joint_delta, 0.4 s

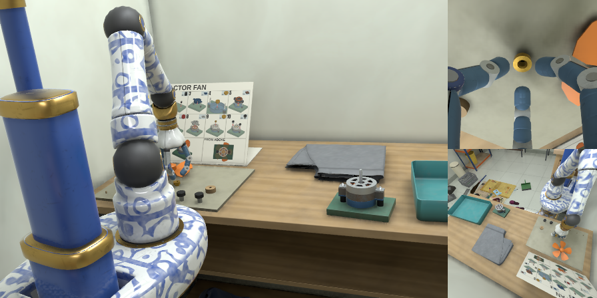R joints -40 27 -13 114 8 41 5, 426 201 54, 0 -1 -100, 95 30 0, 30, tips 0 -23 146, 20 12 147, -19 11 147. Torso joints 483. Base. Camera -686 -712 595, 80 52 -32, 51 -85 -10

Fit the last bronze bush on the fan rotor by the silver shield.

R508531509507510462492489t500506500i495497500m506496500 B500500500
